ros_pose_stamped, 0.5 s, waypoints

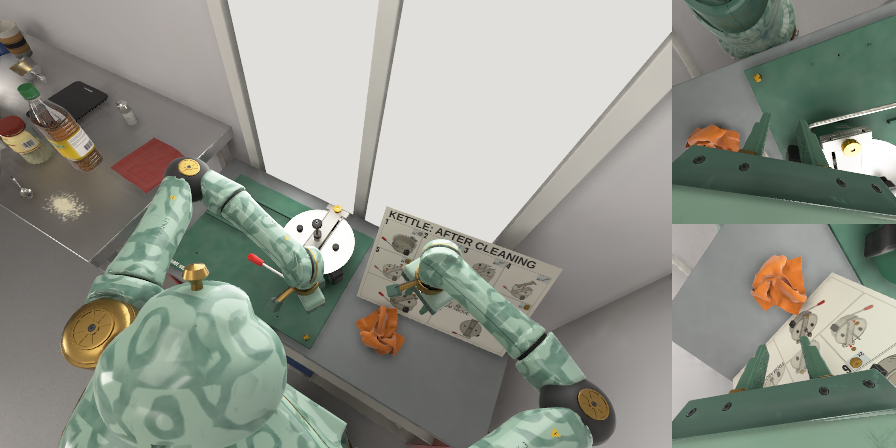R 472 -164 169, 1 0 -100, 48 88 0, 44. L 354 76 112, 0 0 -100, 52 86 0, 37. Base. Camera 120 -118 966, 47 24 -85, 50 -87 2
right_pose: {position: {x: 0.4718, y: -0.1637, z: 0.1690}, orientation: {x: 0.249, y: 0.968, z: 0.000, w: 0.004}}
right_gripper: {position: 0.0444}
left_pose: {position: {x: 0.3544, y: 0.0765, z: 0.1119}, orientation: {x: 0.269, y: 0.963, z: 0.001, w: 0.000}}
left_gripper: {position: 0.0370}
base: {forward: 0.0000, left: 0.0000, turn_left: 0.000}

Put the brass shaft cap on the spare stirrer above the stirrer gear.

right_pose: {position: {x: 0.4718, y: -0.1636, z: 0.1689}, orientation: {x: 0.249, y: 0.968, z: 0.000, w: 0.004}}
left_pose: {position: {x: 0.2960, y: 0.0465, z: 0.0513}, orientation: {x: 0.257, y: 0.966, z: 0.000, w: 0.001}}
